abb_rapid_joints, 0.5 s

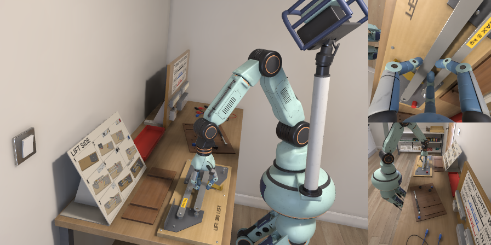R joints -37 23 112 -5 41 41, 330 273 59, -5 0 -100, 100 -1 -5, 28, tips 0 -25 147, 16 12 144, -17 12 145. Torso joints 268. Base. Camera 247 1396 784, 15 -91 -38, -98 -20 9
MoveAbsJ [-37.2,23.1,112.3,-4.8,40.6,41.1], vmax, fine, tool0;
g_MoveTo 27.9;
Set_thumb [0.0,-24.8,146.8];
Set_index [16.2,12.4,144.2];
Set_middle [-16.6,12.3,144.6];
Set_torso [267.9];
Set_base [0.0,0.0,0.0];

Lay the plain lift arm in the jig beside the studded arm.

MoveAbsJ [-36.9,23.8,112.6,-4.6,39.5,40.7], vmax, fine, tool0;
g_MoveTo 13.1;
Set_thumb [0.0,-16.9,143.8];
Set_index [14.6,8.3,142.7];
Set_middle [-14.7,7.5,143.0];
Set_base [-0.1,0.0,0.0];
